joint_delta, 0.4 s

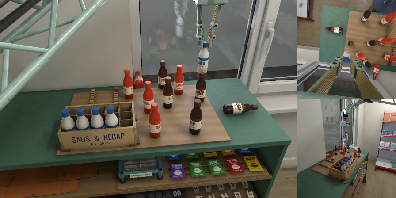R joints 34 65 44 0 71 -34, 919 -597 265, 1 -1 -100, 0 100 -1, 24. Torso joints 225. Base. Camera -77 -256 647, 83 -7 -55, -10 -99 -2

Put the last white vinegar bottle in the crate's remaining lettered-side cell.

R490400640500466510476 B500500500
